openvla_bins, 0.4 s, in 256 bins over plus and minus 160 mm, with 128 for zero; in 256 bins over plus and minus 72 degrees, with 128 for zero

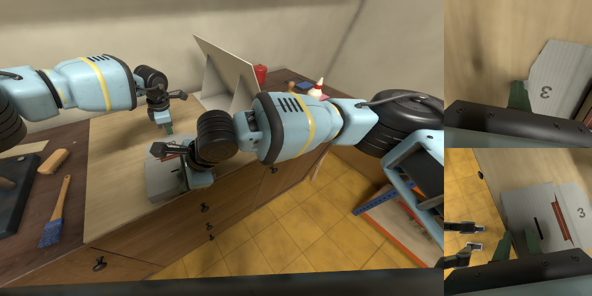R -109 90 410, -48 53 70, -30 -85 44, 29. L -208 -66 589, -2 61 79, 32 76 -57, 0. Base. Head -2 48. Camera 419, 0 -67 -74

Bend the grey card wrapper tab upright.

128 128 128 128 128 128 66 126 126 125 136 144 113 0 128 128 128 128 128
